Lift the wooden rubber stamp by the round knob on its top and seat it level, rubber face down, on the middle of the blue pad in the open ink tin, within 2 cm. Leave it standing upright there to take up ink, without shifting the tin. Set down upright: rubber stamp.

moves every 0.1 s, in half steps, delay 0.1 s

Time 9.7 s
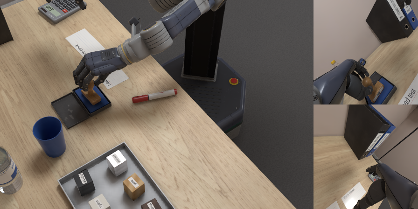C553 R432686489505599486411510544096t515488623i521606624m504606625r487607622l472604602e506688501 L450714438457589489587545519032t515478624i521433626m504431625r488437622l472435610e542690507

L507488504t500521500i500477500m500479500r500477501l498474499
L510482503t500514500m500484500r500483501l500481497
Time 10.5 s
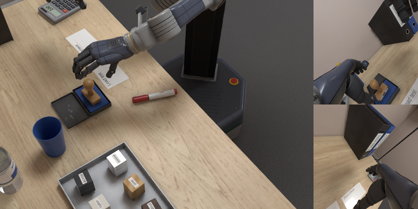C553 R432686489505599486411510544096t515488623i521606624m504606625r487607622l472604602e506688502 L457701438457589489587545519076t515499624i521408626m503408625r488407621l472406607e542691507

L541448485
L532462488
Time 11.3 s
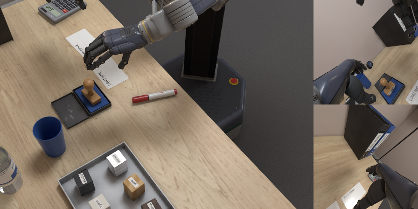C553 R432686489505599486411510544096t515488623i521606624m504606625r487607622l472604602e506688502 L465691434457589489587545519076t515499624i521408626m503408625r488407622l472407608e543688504

hold
hold
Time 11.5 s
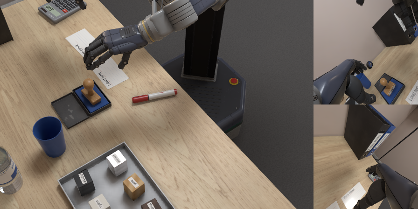C553 R432686489505599486411510544096t515488623i521606624m504606625r487607622l472604602e506688502 L465691434457589489587545519076t515499624i521408626m503408625r488407622l472407608e543688504

hold
hold
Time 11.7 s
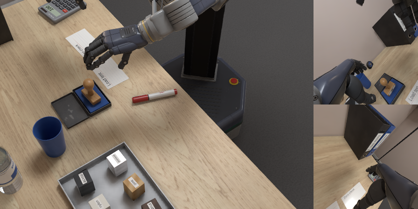C553 R432686489505599486411510544096t515488623i521606624m504606625r487607622l472604602e506688502 L465691434457589489587545519076t515499624i521408626m503408625r488407622l472407608e543688504

hold
hold
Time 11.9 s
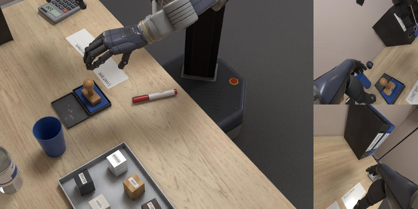C553 R432686489505599486411510544096t515488623i521606624m504606625r487607622l472604602e506688502 L465691434457589489587545519076t515499624i521408626m503408625r488407622l472407608e543688504

done
